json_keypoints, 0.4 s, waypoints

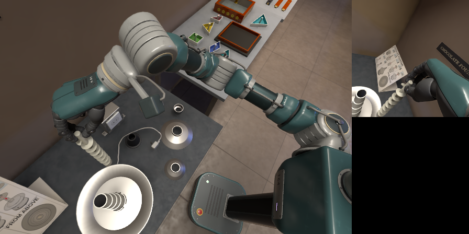R 616 98 565, 15 29 -95, 74 60 30, 0, tips 16 43 124, 22 64 127, 4 50 122, -10 40 66, -21 39 60. Base. Camera 418 161 898, 9 -46 -88, -93 -35 8
{"arm": {"points": [597.6, 62.7, 678.8, 608.2, 91.5, 562.3, 622.9, 103.6, 568.4], "thumb": [15.9, 42.6, 123.7], "index": [21.7, 63.7, 126.8], "middle": [4.4, 50.3, 122.0], "ring": [-9.9, 40.1, 66.4], "little": [-21.2, 39.2, 60.1]}, "base": [0.0, 0.0, 0.000]}

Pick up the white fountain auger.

{"arm": {"points": [578.2, 129.7, 731.1, 585.6, 160.3, 614.9, 599.0, 173.9, 621.0], "thumb": [16.6, 46.9, 120.6], "index": [21.6, 60.0, 125.0], "middle": [4.4, 49.7, 121.7], "ring": [-10.1, 40.1, 65.8], "little": [-20.6, 39.3, 59.4]}, "base": [0.1, 0.0, 0.000]}
